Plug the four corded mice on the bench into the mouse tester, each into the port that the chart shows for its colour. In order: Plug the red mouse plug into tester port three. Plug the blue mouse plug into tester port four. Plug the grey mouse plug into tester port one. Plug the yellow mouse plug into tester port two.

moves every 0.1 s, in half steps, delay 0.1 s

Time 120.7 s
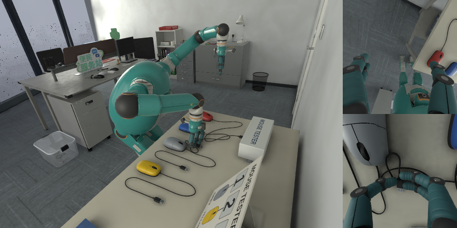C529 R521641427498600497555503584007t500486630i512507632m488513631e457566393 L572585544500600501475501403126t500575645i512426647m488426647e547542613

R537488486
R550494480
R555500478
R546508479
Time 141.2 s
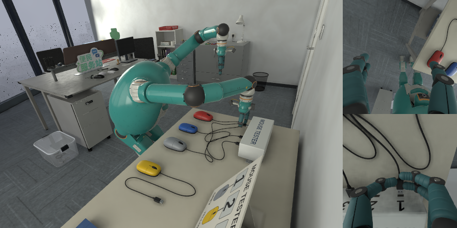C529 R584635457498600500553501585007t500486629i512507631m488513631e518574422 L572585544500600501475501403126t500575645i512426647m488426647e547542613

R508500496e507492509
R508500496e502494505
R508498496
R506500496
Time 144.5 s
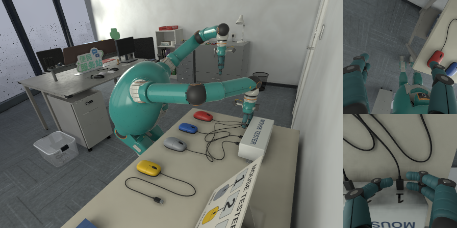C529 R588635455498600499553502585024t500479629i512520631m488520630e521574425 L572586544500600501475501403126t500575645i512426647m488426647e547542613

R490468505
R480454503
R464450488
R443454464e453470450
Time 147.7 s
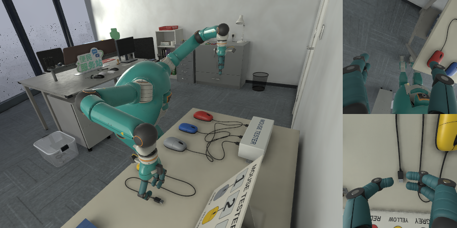C529 R476633355498600497546503589023t500479629i512520631m488519630e418564402 L572586544500600501475501403126t500575645i512426647m488426647e547542613

hold
hold
R502510501t500498500i500502500m500502501
R502520501
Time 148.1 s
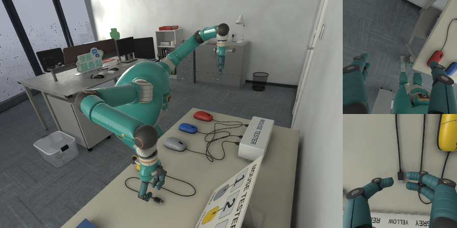C529 R476634355498600497547503588023t500479629i512520631m488519630e418564402 L572585544500600501475501403126t500575645i512426647m488426647e547542613

R503528499500498500500m500502500
R501534498
R501532498500498500500
R502526501
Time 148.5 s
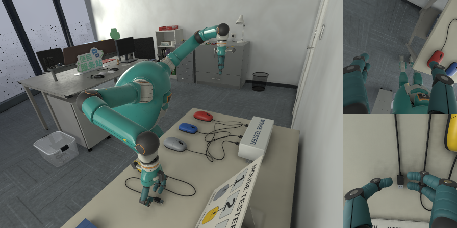C529 R477640355498600497546503589027t500477630i512521631m488521630e419565401 L572585544500600501475501403126t500575645i512426647m488426647e547542613

R500518500
R500512500
hold
hold
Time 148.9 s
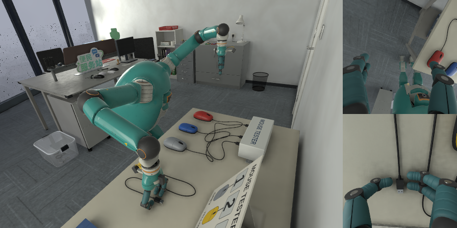C529 R477644355498600497545503589027t500477630i512521631m488521630e421565401 L572585544500600501475501403126t500575645i512426647m488426647e547542613

hold
Rt500506500i500495500m500496500
hold
Ri500495500m500496500
Rt500503500i500495500m500496500
Rt500502500i500495500m500496500
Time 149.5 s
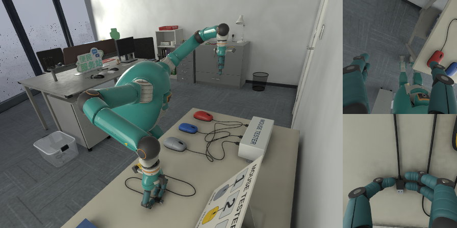C529 R477644355498600497545503589018t500483630i512517631m488518630e421565401 L572586544500600501475501403126t500575645i512426647m488426647e547542613

Rt500502500i500495500m500496500
Rt500503500i500495500m500496501
Rt500499500i500495500m500500501
Ri500495500m500501500
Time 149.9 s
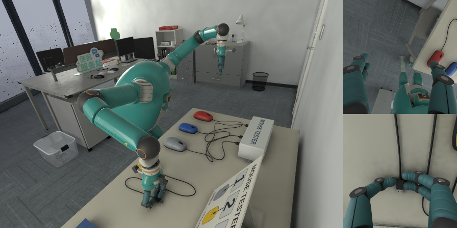C529 R477644355498600497545503589011t500485630i512512631m488514630e421565401 L572585544500600501475501403126t500575645i512426647m488426647e547542613

Ri500495500
Rt500501500i500498500m500499500
Rt500507497i500497498m500495498
Rt500513493i500494495m500490496
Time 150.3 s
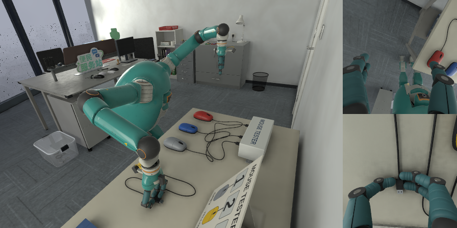C529 R477644355498600497545503589011t500483630i512507631m488515631e420565401 L572585544500600501475501403126t500575645i512426647m488426647e547542613

Rt500516490i500489492m500487493
R500496500
R500490500i500488493m500487493
R500476500
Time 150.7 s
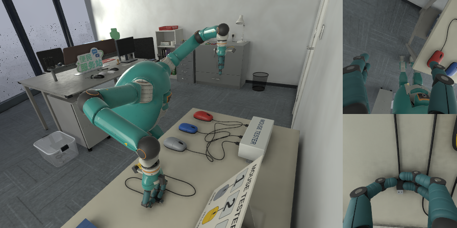C529 R477643355498600497545503589007t500486629i512507630m488513630e420565401 L572586544500600501475501403126t500575645i512426647m488426647e547542613

R500460500t500515491
R502444501e490502505
R507428505
R522422521
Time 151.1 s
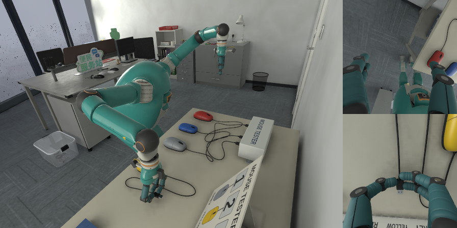C529 R477635355498600497545503589007t500486629i512507631m488513630e419564402 L572586544500600501475501403126t500575645i512426647m488426647e547542613

R540430543
R558450560
R571476572502502501500
R577494578e534504483
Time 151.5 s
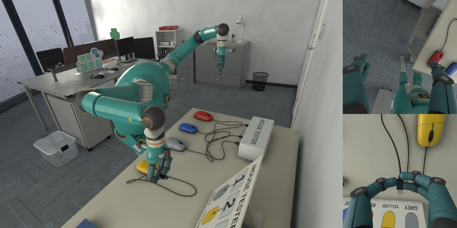C529 R485621363499600497545503589007t500486629i512508631m488513630e420563402 L572585544500600501475501403126t500575645i512426647m488426647e547542613

R577500580503502499500
R577500580
R575502579502502501500
R577502580503502499500
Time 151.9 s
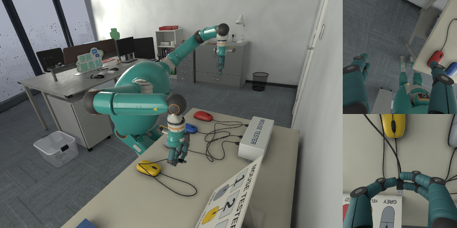C529 R501620380499600498546502589007t500486629i512508631m488513630e429563398 L572585544500600501475501403126t500575645i512426647m488426647e547542613

R576502578503502499500
R576500578
R577500580503502499500
R577500580
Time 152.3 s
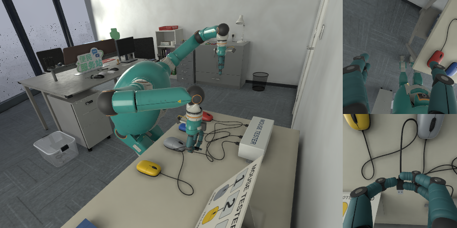C529 R518620397498600499548502588007t500486629i512508631m488513630e444563394 L572585544500600501475501403126t500575645i512426647m488426647e547542613

R577500580501502498500
R577500578501502498500
R577500578503502499500e594498512
R577502578503502499500
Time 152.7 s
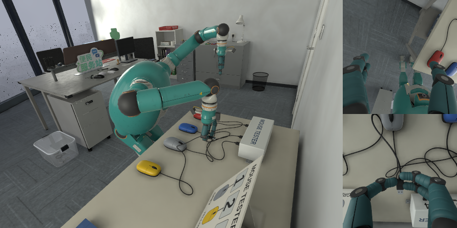C529 R534620415499600500549501587007t500486629i512508631m488513630e463565393 L572585544500600501475501403126t500575645i512426647m488426647e547542613

R577500580
R577502580503502499500
R577500578
R577504578501502498500e588502544
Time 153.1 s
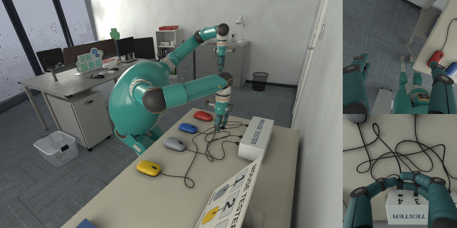C529 R551620432499600501550499586007t500486629i512508631m488513630e484565398 L572586544500600501475501403126t500575645i512426647m488426647e547541613

R577512574501502498500e587500552
R571530556
R557550530
R543560505
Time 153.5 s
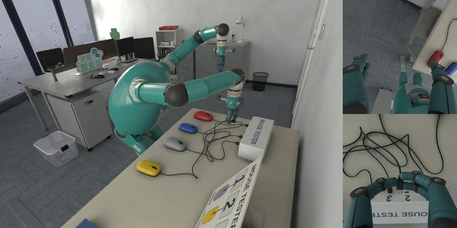C529 R567623447499600502551499586007t500486629i512508631m488513630e503566408 L572585545500600501475501403126t500575645i512426647m488426647e547542613

R531554490
R521538489
R515522489
R509508493
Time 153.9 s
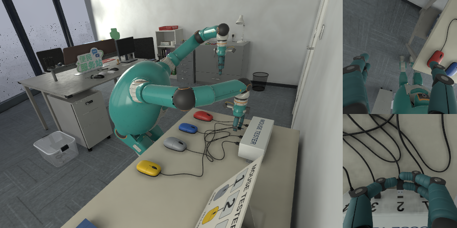C529 R575634447499600502552499586007t500486629i512508631m488513630e508572412 L572586544500600501475501403126t500575645i512426647m488426647e547542613

hold
hold
R500500500
hold
R503500499501502503500
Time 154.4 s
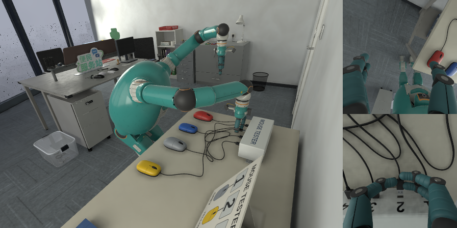C529 R576635446500600502551498586007t500486629i512508631m488513630e509573412 L572585544500600501475501403126t500575645i512426647m488426647e547542613

R503500497500502506500
R506500496500502506500
R510500495499500504500
R511500493
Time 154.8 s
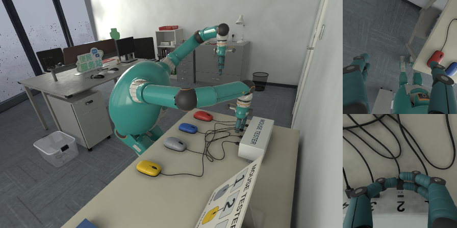C529 R577635445497600502552500585007t500486629i512508631m488513630e510573413 L572586544500600501475501403126t500575645i512426647m488426647e547542613

R508500495
R506500496
R506500496
hold
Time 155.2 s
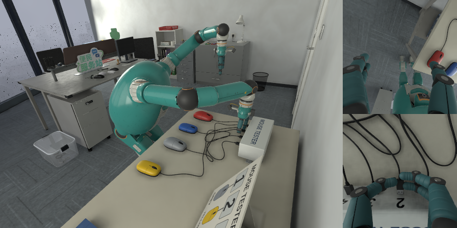C529 R579635444496600502552501585007t500486629i512508631m488513631e511574414 L572585544500600501475501403126t500575645i512426647m488426647e547542613

hold
R503500499
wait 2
R506500496
R509500493
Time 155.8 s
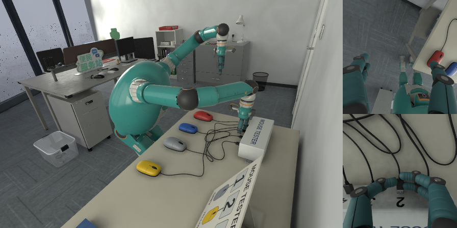C529 R579635444496600502552501585007t500486629i512508631m488513631e512574415 L572585544500600501475501403126t500575645i512426647m488426647e547542613

R512500492
R514500492
R514498490
R515500489
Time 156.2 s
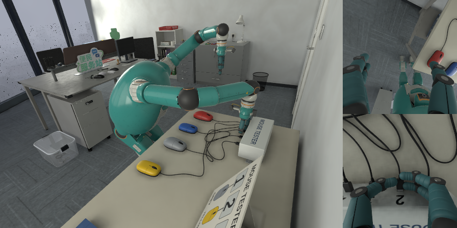C529 R580635443495600502552501585007t500486629i512508631m488513631e513574416 L572585545500600501475501403126t500575645i512426647m488426647e547542613

R515500489
hold
hold
R503500497
